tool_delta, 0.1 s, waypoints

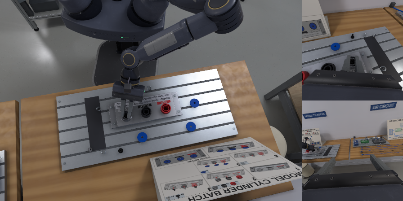R -646 602 587, 21 30 -93, -98 2 -22, 110. L -65 821 223, -13 69 -71, -98 0 18, 14. Base. Camera 876, 4 95 32, 100 -4 0

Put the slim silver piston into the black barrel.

R500500499500500500500 L541532519500498500505 B500500500
